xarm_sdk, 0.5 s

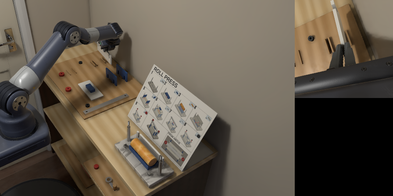R 706 300 118, 8 57 -82, 99 -14 0, 7. Base. Camera -165 -1126 1122, 50 59 -63, 78 -62 4
arm.set_servo_cartesian([706.4, 299.7, 118.0, 179.9, -35.0, 82.0])
arm.set_gripper_position(55)
base.move(0.0, 0.0, 0.0)

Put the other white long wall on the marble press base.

arm.set_servo_cartesian([653.8, 205.3, 192.0, 179.8, -35.1, 54.6])
arm.set_gripper_position(1)
